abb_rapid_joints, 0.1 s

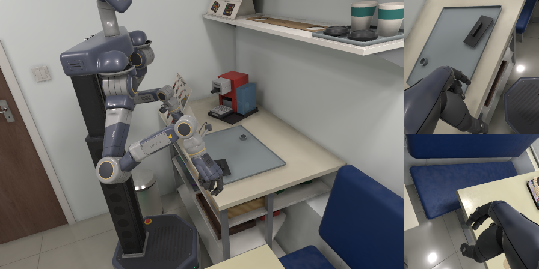R joints 95 37 -78 112 26 -97 30, 364 -404 180, -22 11 -97, 79 -56 -25, 35, tips 15 21 125, 24 72 126, 6 72 125, -10 40 66, -22 39 59. L joints -18 -28 -14 131 -11 -83 16, 228 93 113, -28 4 -96, -93 23 28, 58, tips 15 3 125, 15 -95 126, 6 -44 74, -10 -40 66, -22 -39 59. Torso joints 692. Base. Camera 396 -1197 827, -4 88 -48, 100 -1 -9
T_ROB_R: MoveAbsJ [95.0,36.9,-77.8,112.1,25.9,-96.5,29.6], vmax, fine, tool0;
T_ROB_R: g_MoveTo 35.4;
T_ROB_R: Set_thumb [14.8,21.5,124.7];
T_ROB_R: Set_index [23.6,71.9,125.6];
T_ROB_R: Set_middle [5.8,71.9,125.2];
T_ROB_R: Set_ring [-9.6,39.8,66.3];
T_ROB_R: Set_little [-21.6,39.3,59.0];
T_ROB_L: MoveAbsJ [-18.3,-28.3,-14.0,130.5,-10.9,-82.6,15.7], vmax, fine, tool0;
T_ROB_L: g_MoveTo 57.5;
T_ROB_L: Set_thumb [15.1,3.2,124.7];
T_ROB_L: Set_index [14.9,-95.0,125.5];
T_ROB_L: Set_middle [6.0,-43.6,74.3];
T_ROB_L: Set_ring [-10.2,-40.2,65.8];
T_ROB_L: Set_little [-21.5,-39.1,59.3];
Set_torso [692.2];
Set_base [0.0,0.0,0.0];

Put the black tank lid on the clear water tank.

T_ROB_R: Set_thumb [14.6,21.2,124.4];
T_ROB_R: Set_index [23.8,72.1,124.9];
T_ROB_R: Set_middle [5.8,71.8,125.5];
T_ROB_R: Set_ring [-9.6,40.3,65.9];
T_ROB_R: Set_little [-21.5,39.3,59.1];
T_ROB_L: MoveAbsJ [-21.1,-26.0,-15.3,128.2,-12.1,-79.5,12.3], vmax, fine, tool0;
T_ROB_L: g_MoveTo 53.3;
T_ROB_L: Set_thumb [15.1,-0.3,124.7];
T_ROB_L: Set_index [14.7,-91.8,125.7];
T_ROB_L: Set_middle [6.0,-42.9,74.9];
T_ROB_L: Set_ring [-10.3,-40.2,65.2];
T_ROB_L: Set_little [-20.9,-38.8,59.4];
